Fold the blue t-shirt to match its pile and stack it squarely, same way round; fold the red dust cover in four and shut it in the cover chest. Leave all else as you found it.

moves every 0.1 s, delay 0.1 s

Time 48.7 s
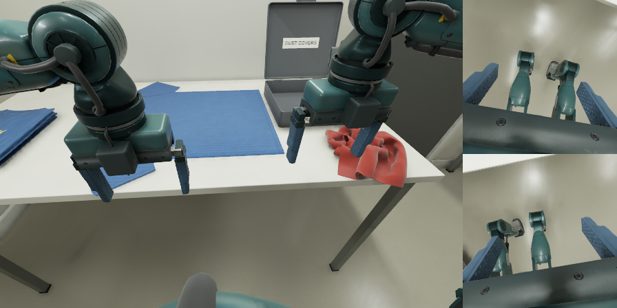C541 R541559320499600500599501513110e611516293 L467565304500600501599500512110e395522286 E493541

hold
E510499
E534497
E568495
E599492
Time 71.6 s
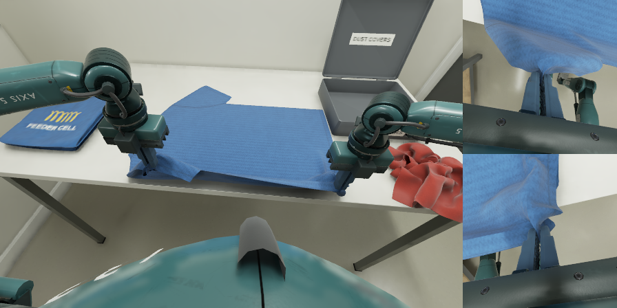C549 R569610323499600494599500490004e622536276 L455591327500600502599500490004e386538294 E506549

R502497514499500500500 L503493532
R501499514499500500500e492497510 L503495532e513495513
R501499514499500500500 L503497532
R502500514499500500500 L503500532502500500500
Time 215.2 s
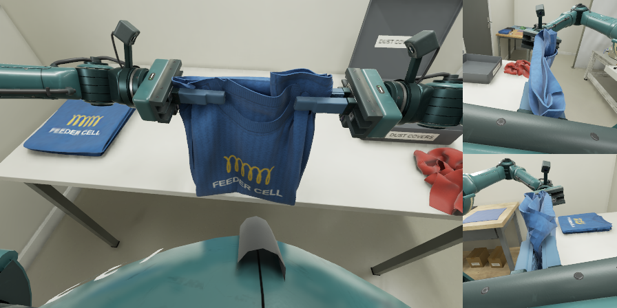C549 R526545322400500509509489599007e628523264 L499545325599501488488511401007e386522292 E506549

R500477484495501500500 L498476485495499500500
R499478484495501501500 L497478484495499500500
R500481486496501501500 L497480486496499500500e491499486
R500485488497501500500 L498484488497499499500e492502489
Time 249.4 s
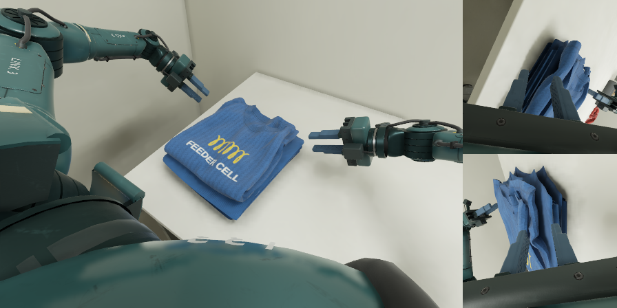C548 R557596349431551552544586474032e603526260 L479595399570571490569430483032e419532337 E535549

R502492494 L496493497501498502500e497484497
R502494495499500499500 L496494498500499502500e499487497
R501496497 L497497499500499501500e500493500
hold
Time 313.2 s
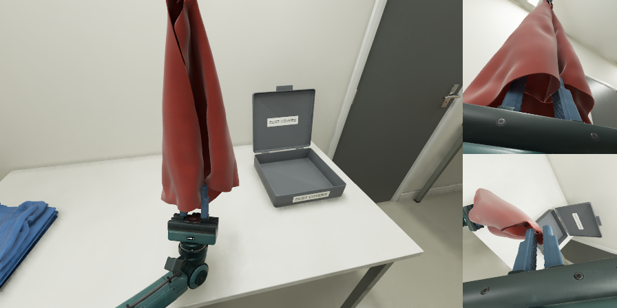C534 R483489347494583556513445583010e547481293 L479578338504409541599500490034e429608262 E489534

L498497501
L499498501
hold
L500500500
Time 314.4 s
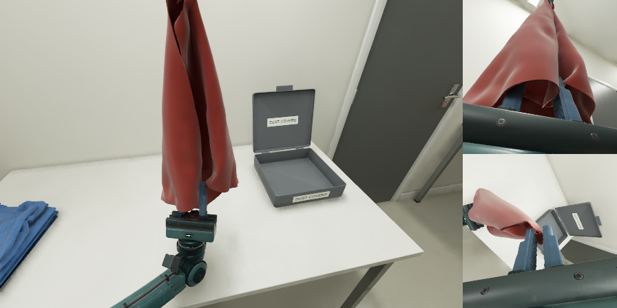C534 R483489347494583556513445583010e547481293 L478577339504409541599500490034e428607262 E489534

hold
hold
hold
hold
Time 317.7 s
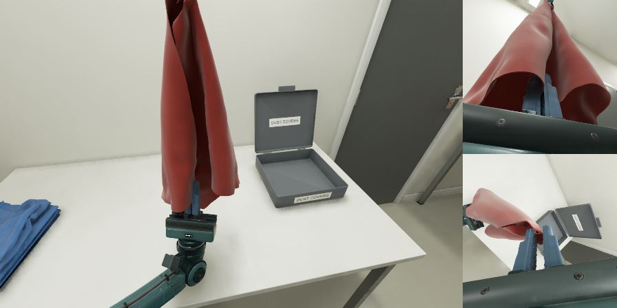C534 R483489347494583556513445583010e547481293 L478577339505409541599500489002e428607262 E489534

B498481532
R501500500 B498477538
B498474542
B498471547
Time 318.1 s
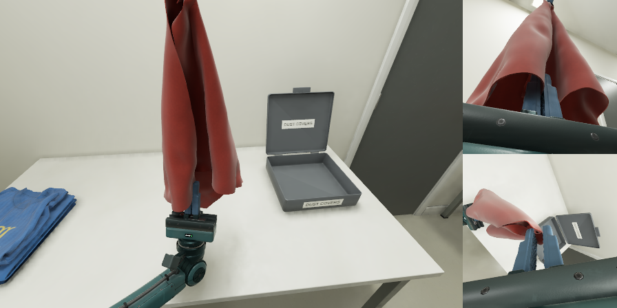C534 R483489347494583556513445583010e547481293 L478577339505409541599500489002e428607262 E489534

B498469551
B498466554
B498465557
B498463560
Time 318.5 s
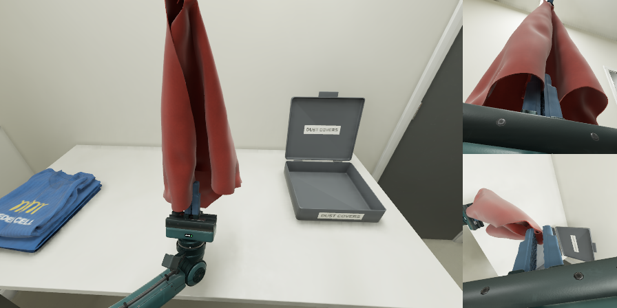C534 R483489347494583556513445583010e547481293 L478577339505409541599500489002e428607262 E489534

B498463560
B498462561
B498462562
B498463560
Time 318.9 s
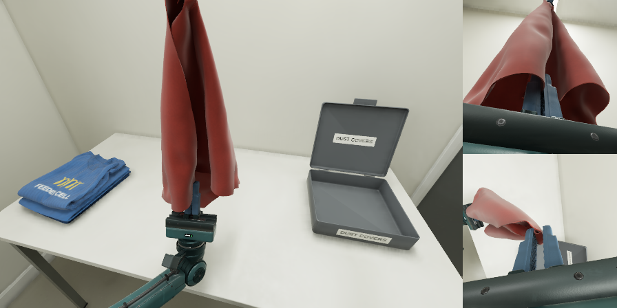C534 R483489347494583556513445583010e547481293 L478577339505409541599500489002e428607262 E489534

B498464559
B499465557
B499467554
B498469550
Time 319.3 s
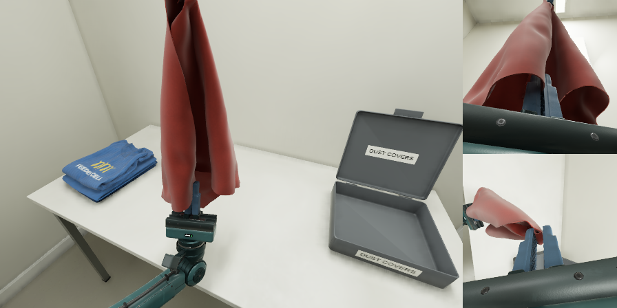C534 R483489347494583556513445583010e547481293 L478577339505409541599500489002e428607262 E489534

B498472546
B498475541
B498478536
B498481530
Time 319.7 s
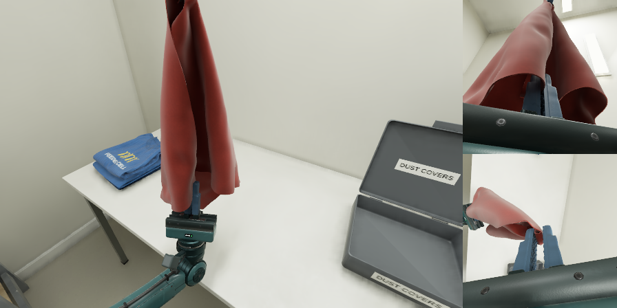C534 R483489347494583556513445583010e547481293 L478577339505409541599500489002e427607262 E489534

B499485524
B499489518
B499494511
B500497505
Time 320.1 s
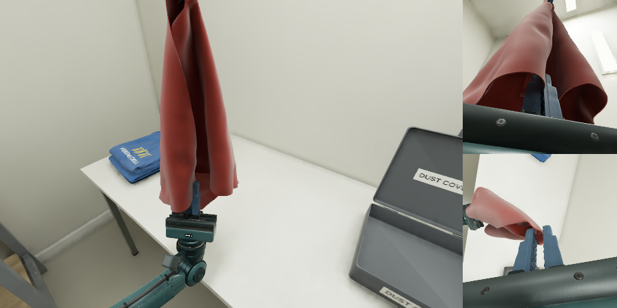C534 R483489347494583556513445583010e547481293 L478577339505409541599500489002e427607262 E489534

hold
hold
hold
hold
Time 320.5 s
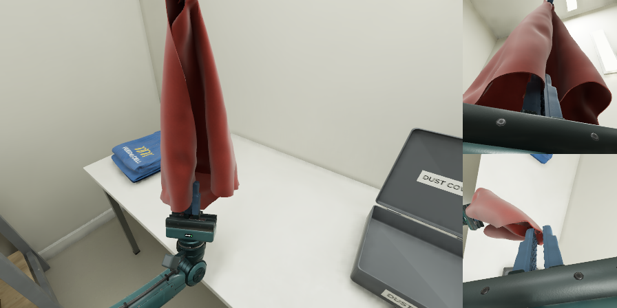C534 R483489347494583556513445583010e547481293 L478577339505409541599500489002e428607262 E489534

hold
hold
hold
hold
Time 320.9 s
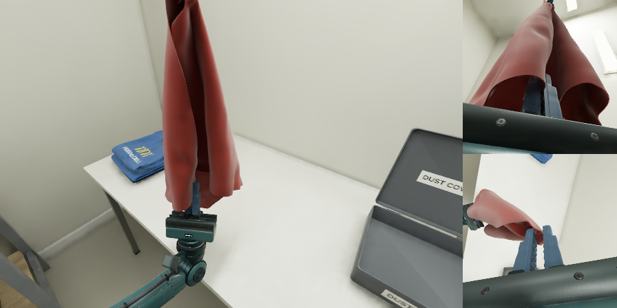C534 R483489347494583556513445583010e547481293 L478577339505409541599500489002e428607262 E489534

hold
hold
hold
hold
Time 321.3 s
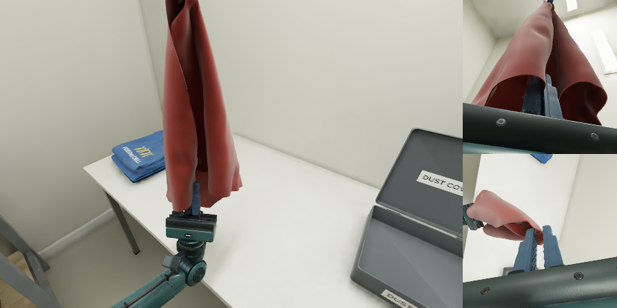C534 R483489347494583556513445583010e547481293 L478577339505409541599500489002e428607262 E489534

hold
hold
hold
hold
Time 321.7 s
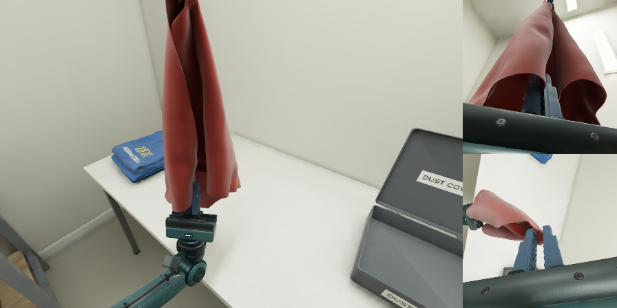C534 R483489347494583556513445583010e547481293 L478577339505409541599500489002e428607262 E489534

hold
hold
hold
hold
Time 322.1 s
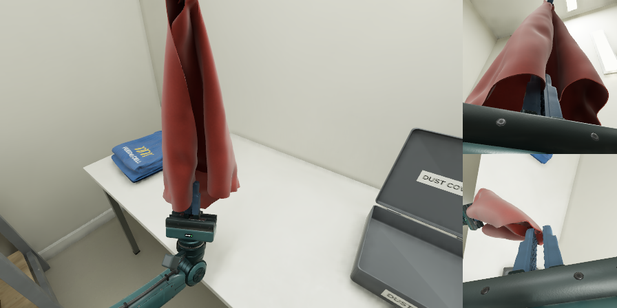C534 R483489347494583556513445583010e547481293 L478577339505409541599500489002e428607262 E489534

hold
hold
hold
hold
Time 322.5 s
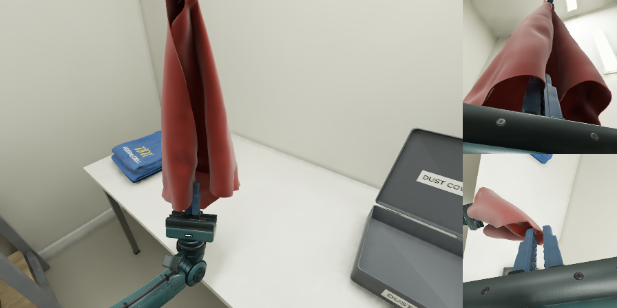C534 R483489347494583556513445583010e547481293 L478577339505409541599500489002e428607262 E489534

hold
hold
hold
hold
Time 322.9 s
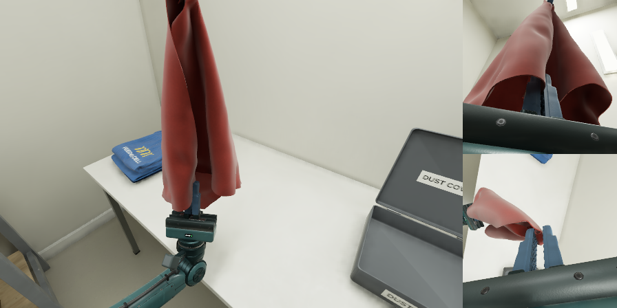C534 R483489347494583556513445583010e547481293 L478577339505409541599500489002e428607262 E489534

hold
hold
hold
hold
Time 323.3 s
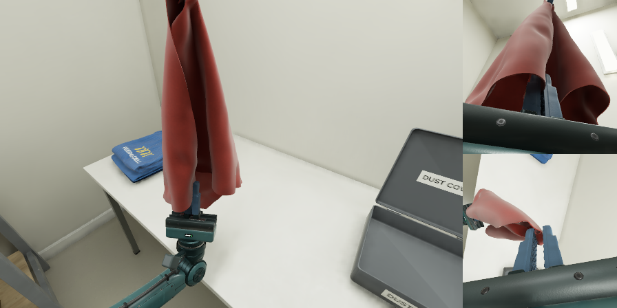C534 R483489347494583556513445583010e547481293 L478577339505409541599500489002e428607262 E489534

hold
hold
hold
hold
hold
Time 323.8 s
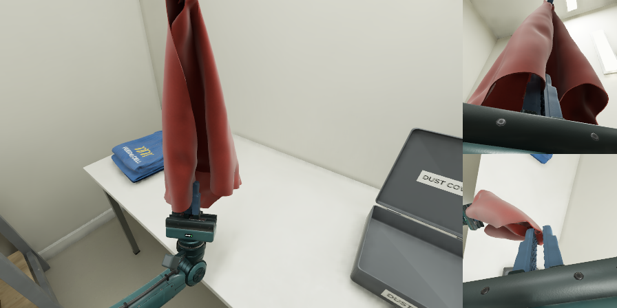C534 R483489347494583556513445583010e547481293 L478577339505409541599500489002e428607262 E489534

hold
hold
hold
hold
